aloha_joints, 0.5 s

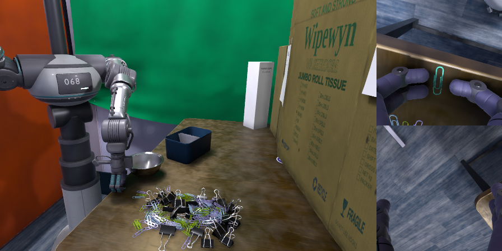R joints 149 19 -11 85 -12 -61 -103, 357 -319 229, 0 0 -100, 0 100 0, 83, tips 0 -50 96, 8 49 97, -8 49 97. L joints 91 -18 23 42 -29 -51 -8, 406 -7 -3, 2 -2 -100, -70 71 -3, 16, tips 0 14 83, 8 -13 84, -8 -13 84. Torso joints 273. Camera 948 -249 361, -70 65 -30, 68 73 1
[1.591, -0.314, 0.404, 0.741, -0.505, -0.892, -0.148, 0.19, 0.000, 0.014, 0.083, 0.008, -0.013, 0.084, -0.008, -0.013, 0.084, 2.599, 0.329, -0.185, 1.476, -0.203, -1.071, -1.805, 1.00, 0.000, -0.050, 0.096, 0.008, 0.049, 0.097, -0.008, 0.049, 0.097, 0.273]

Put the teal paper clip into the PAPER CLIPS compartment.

[1.585, -0.315, 0.403, 0.733, -0.506, -0.894, -0.150, 0.04, 0.000, 0.008, 0.084, 0.008, -0.006, 0.085, -0.008, -0.006, 0.085, 2.598, 0.329, -0.184, 1.475, -0.203, -1.072, -1.805, 1.00, 0.000, -0.050, 0.096, 0.008, 0.049, 0.097, -0.008, 0.049, 0.097, 0.273]
